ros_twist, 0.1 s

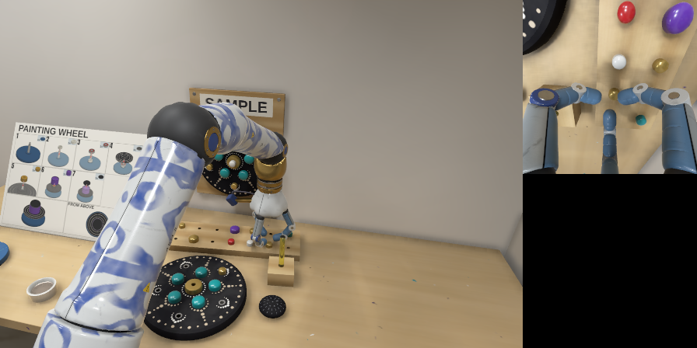R 614 3 843, -1 0 -100, 99 -12 -2, 24, tips 0 -20 133, 17 10 132, -18 10 133. Base. Camera -44 -263 1377, 82 36 -44, 41 -91 1

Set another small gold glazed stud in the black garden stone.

twist: {linear: {x: 0.023, y: 0.000, z: -0.015}, angular: {x: 0.00, y: 0.00, z: -0.06}}
gripper: {position: 0.024}
thumb: {thumb_x: 0.000, thumb_y: 0.000, thumb_z: 0.000}
index: {index_x: 0.000, index_y: 0.000, index_z: 0.000}
middle: {middle_x: 0.000, middle_y: 0.000, middle_z: 0.000}
cmd_vel: {linear: {x: 0.000, y: 0.000}, angular: {z: 0.00}}
